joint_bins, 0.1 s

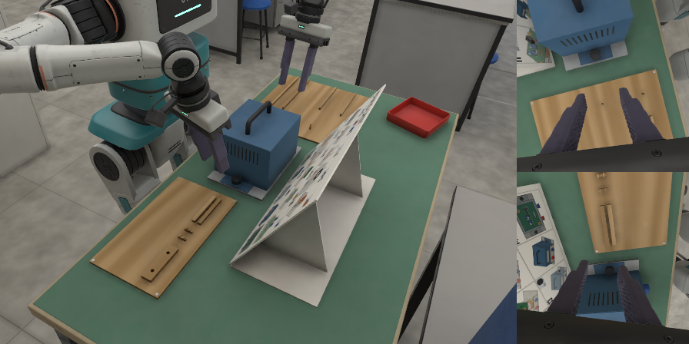R joints 117 70 -112 124 -75 74 -24, 383 -239 142, 7 26 -96, -96 26 0, 44. L joints 91 56 -83 122 102 -83 -27, 373 152 143, -2 -26 -97, -100 7 0, 50. Torso joints 382. Base. Camera 769 -787 686, -35 68 -65, 87 50 5

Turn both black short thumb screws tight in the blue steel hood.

127 131 128 126 127 129 124 88 126 131 128 128 128 128 124 99 128 128 128 128
